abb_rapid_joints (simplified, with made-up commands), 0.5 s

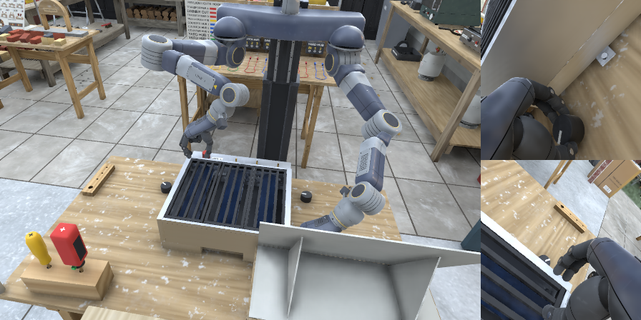R joints 36 99 -100 100 77 -110 145, 456 -239 179, 0 0 -100, 10 -99 0, 40, tips 15 19 125, 24 74 125, 6 74 125, -10 40 66, -21 39 59. L joints 22 67 -76 35 104 -62 -95, 655 139 22, 24 1 -97, -2 100 0, 31, tips 16 -24 124, 24 -70 125, 5 -69 125, -10 -40 63, -21 -39 56. Torso joints 576. Base. Camera 1216 -5 761, -79 -10 -61, -15 99 4
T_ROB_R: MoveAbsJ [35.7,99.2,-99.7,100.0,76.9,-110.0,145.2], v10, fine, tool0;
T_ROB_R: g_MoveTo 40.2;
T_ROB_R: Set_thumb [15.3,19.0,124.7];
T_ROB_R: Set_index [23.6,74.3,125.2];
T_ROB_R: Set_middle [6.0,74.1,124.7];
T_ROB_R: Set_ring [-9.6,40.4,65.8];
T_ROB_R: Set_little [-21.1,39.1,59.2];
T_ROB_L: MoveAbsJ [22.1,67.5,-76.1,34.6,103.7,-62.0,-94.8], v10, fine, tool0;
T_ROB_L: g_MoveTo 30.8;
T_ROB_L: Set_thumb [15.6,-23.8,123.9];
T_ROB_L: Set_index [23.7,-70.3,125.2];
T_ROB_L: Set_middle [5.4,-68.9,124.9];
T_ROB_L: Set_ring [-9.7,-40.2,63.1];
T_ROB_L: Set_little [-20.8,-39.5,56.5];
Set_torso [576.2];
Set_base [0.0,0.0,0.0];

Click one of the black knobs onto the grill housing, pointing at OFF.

T_ROB_R: g_MoveTo 40.4;
T_ROB_R: Set_thumb [15.5,18.6,124.2];
T_ROB_R: Set_index [23.7,74.7,125.2];
T_ROB_R: Set_ring [-9.7,40.4,65.5];
T_ROB_R: Set_little [-20.8,39.0,59.2];
T_ROB_L: MoveAbsJ [22.0,67.5,-76.1,34.5,103.8,-62.0,-94.9], v10, fine, tool0;
T_ROB_L: g_MoveTo 15.7;
T_ROB_L: Set_thumb [18.4,-60.4,110.0];
T_ROB_L: Set_index [21.9,-50.5,119.2];
T_ROB_L: Set_middle [5.1,-50.1,118.0];
T_ROB_L: Set_ring [-9.7,-40.2,59.0];
T_ROB_L: Set_little [-20.7,-39.8,53.6];
Set_base [-0.2,-0.2,0.0];
